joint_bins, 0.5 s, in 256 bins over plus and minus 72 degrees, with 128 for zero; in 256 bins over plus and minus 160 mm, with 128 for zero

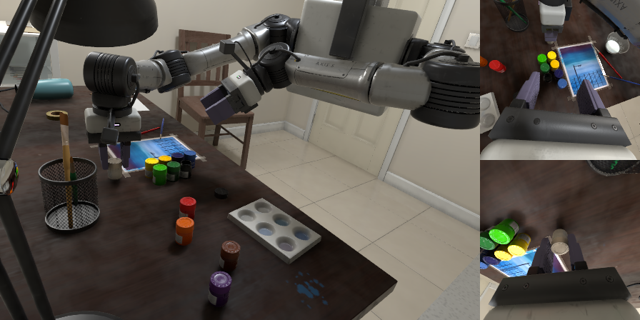R joints 65 29 -55 68 -119 101 150, 649 -258 48, 0 0 -100, 86 -51 0, 28. L joints 89 9 -95 111 38 -63 73, 477 -152 155, 57 -54 -62, -69 -73 0, 65. Torso joints 194. Base. Camera 1026 229 363, -80 -42 -43, -52 84 15

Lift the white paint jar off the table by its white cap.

143 133 124 138 142 141 136 0 115 125 129 119 79 134 143 134 128 128 128 128
